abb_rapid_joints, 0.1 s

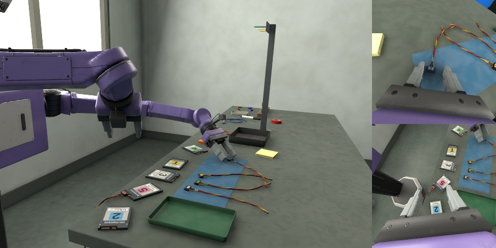R joints 122 19 59 58 18 -103 130, 566 -39 218, -24 61 -76, 93 37 0, 60. L joints 84 42 87 32 126 58 -80, 764 421 22, 68 -44 -59, -54 -84 0, 48. Torso joints 546. Camera 915 -652 409, -28 93 -24, 95 30 3
T_ROB_R: MoveAbsJ [122.5,18.9,58.9,57.8,18.1,-102.8,129.9], vmax, fine, tool0;
T_ROB_R: g_MoveTo 59.9;
T_ROB_L: MoveAbsJ [84.0,42.5,87.4,31.7,125.6,57.5,-80.4], vmax, fine, tool0;
T_ROB_L: g_MoveTo 47.9;
Set_torso [545.6];

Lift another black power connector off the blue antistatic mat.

T_ROB_L: MoveAbsJ [83.8,42.0,87.7,30.5,125.9,58.2,-81.3], vmax, fine, tool0;
